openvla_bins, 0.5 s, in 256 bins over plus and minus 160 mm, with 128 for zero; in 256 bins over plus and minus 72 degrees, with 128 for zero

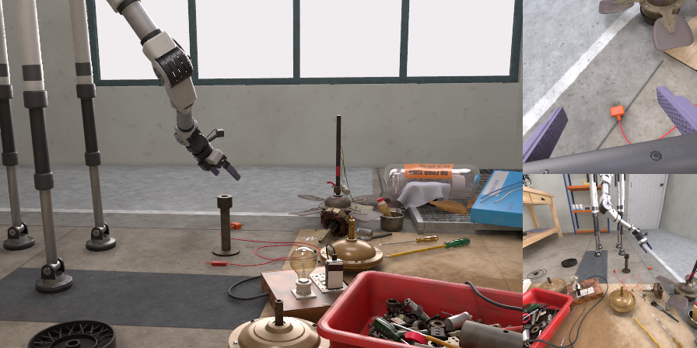R -123 1 2021, 54 59 59, 66 14 -74, 110. Camera 627, -2 -98 -21

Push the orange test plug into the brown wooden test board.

128 164 136 128 128 128 255
